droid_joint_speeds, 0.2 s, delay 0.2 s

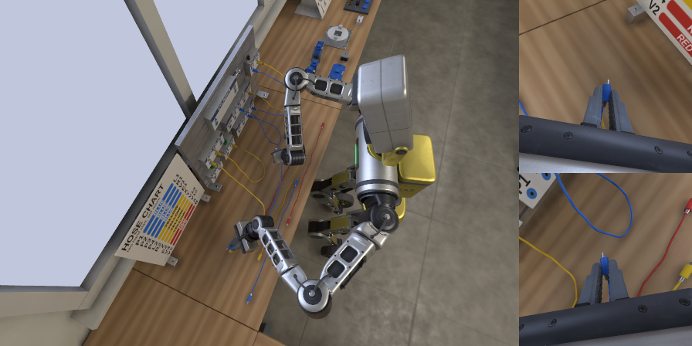R joints 98 13 -121 115 -111 96 -15, 389 -126 79, 37 -50 -78, -86 -51 -7, 12. L joints 96 57 -116 111 -137 70 -81, 517 323 100, 56 31 -76, 49 -87 0, 12. Torso joints 360. Base. Camera 330 456 1155, 11 -39 -91, -99 -14 -6

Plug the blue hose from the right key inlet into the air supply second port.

[0.28, 0.25, 0.11, 0.53, -0.02, 0.05, 0.00, 1.00, 0.31, -0.10, 0.13, 0.50, 0.29, 0.22, -0.17, 1.00, 0.001, 0.000, 0.000, 0.00]
